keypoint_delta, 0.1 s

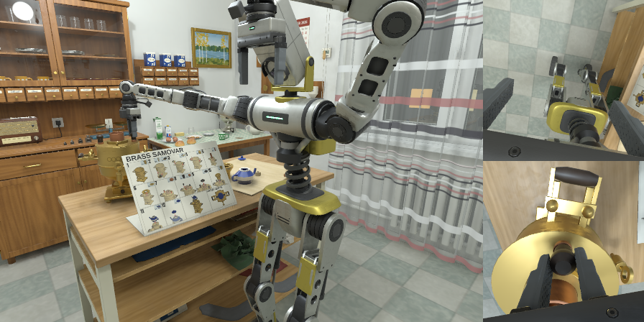R -503 230 1303, 0 100 0, 68 0 -73, 27. L 43 -4 687, 0 100 0, -62 0 79, 110. Base. Camera 524, 0 27 96, 100 1 0

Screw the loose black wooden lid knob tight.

R501501501508500493490500507 L500500500 B500500500
